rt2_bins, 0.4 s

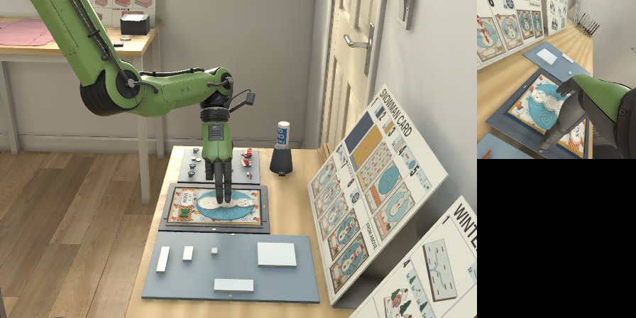R 341 -410 42, 7 0 -100, -83 -55 -6, 96, tips 15 -12 123, 23 106 124, 6 105 126, -10 40 66. Base. Camera -561 -1004 645, 76 47 -45, 53 -84 2

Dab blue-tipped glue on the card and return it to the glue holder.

0 141 120 138 134 126 158 74 127 143 129 128 113 129 128 112 128 128 128 128 128 128 128
